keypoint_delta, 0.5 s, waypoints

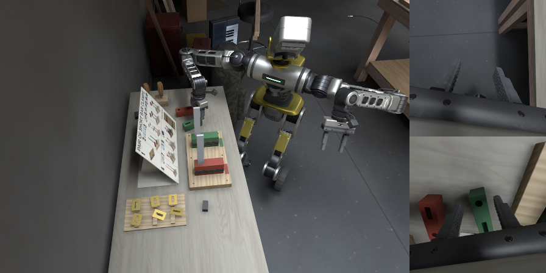R -34 1023 1109, 0 100 0, 47 0 -88, 54. L 500 836 705, -8 91 -42, -98 0 18, 57. Base. Camera 1102, 0 74 68, 100 1 0

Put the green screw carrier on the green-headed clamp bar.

R501555501498500500499501501 B500500500
